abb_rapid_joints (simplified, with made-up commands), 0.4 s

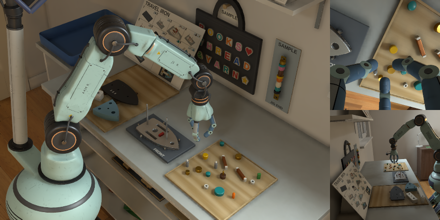R joints 27 17 105 0 48 67, 401 -228 118, 0 -7 -100, -7 -99 7, 27, tips 0 -21 147, 19 11 147, -19 11 146. Torso joints 245. Base. Camera -560 -1107 1261, 52 58 -62, 75 -66 0
MoveAbsJ [27.2,16.6,105.0,0.4,48.4,66.8], v10, fine, tool0;
g_MoveTo 27.4;
Set_thumb [0.0,-21.4,146.8];
Set_index [18.9,10.7,146.6];
Set_middle [-19.2,10.8,146.3];
Set_torso [244.9];
Set_base [0.0,0.0,0.0];

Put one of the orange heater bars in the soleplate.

MoveAbsJ [37.5,32.3,86.6,5.8,52.7,43.9], v400, fine, tool0;
Set_thumb [0.0,-21.5,146.8];
Set_index [18.5,11.1,146.6];
Set_middle [-19.4,10.8,146.2];
Set_base [-0.1,0.0,0.0];
